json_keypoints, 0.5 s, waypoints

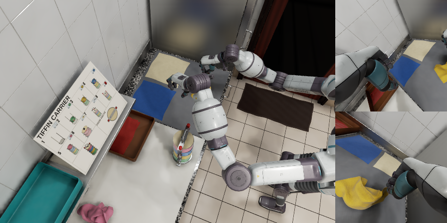R 850 -250 120, 9 1 -100, 100 1 9, 0, tips 22 44 152, 31 58 153, 6 56 153. L 899 105 339, 9 -1 -100, -90 42 -8, 50, tips 21 -23 154, 30 -93 155, 6 -93 154. Base. Camera 624 895 1519, 20 -47 -86, -92 -40 0
{"right": {"points": [839.6, -250.9, 239.1, 840.0, -249.9, 118.7, 860.0, -249.8, 120.5], "thumb": [21.6, 43.8, 151.9], "index": [30.8, 58.0, 153.4], "middle": [5.9, 56.2, 152.6]}, "left": {"points": [888.3, 106.2, 458.3, 867.5, 120.2, 335.9, 930.7, 90.8, 341.8], "thumb": [21.5, -23.0, 153.6], "index": [29.6, -93.3, 154.8], "middle": [5.7, -93.5, 154.3]}, "base": [0.0, 0.0, 0.000]}

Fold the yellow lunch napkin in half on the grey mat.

{"right": {"points": [839.5, -252.2, 237.2, 840.0, -251.2, 116.7, 859.9, -251.3, 118.5], "thumb": [24.2, 62.5, 145.4], "index": [28.7, 45.8, 147.4], "middle": [6.4, 52.3, 150.4]}, "left": {"points": [888.0, 104.6, 455.7, 867.4, 118.5, 333.3, 930.1, 89.4, 339.0], "thumb": [21.5, -24.8, 153.6], "index": [29.5, -91.4, 154.8], "middle": [5.7, -92.0, 154.3]}, "base": [0.0, 0.2, 0.000]}
